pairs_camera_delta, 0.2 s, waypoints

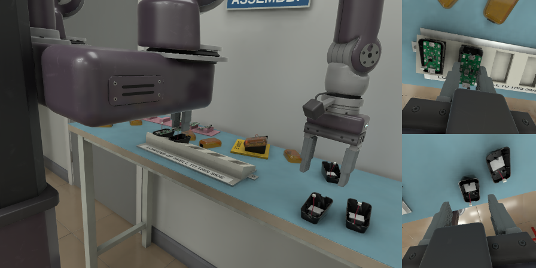R 244 75 517, -9 95 30, 72 27 -65, 64. L -64 -25 814, -7 95 30, 78 24 -58, 31. Base. Camera 302, 8 -95 -30

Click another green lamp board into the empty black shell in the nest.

R: position x=+0 y=+0 z=+0 | L: position x=-2 y=+7 z=+1 grip=-6 | base forward=+0 left=+0 turn_left=+0.0
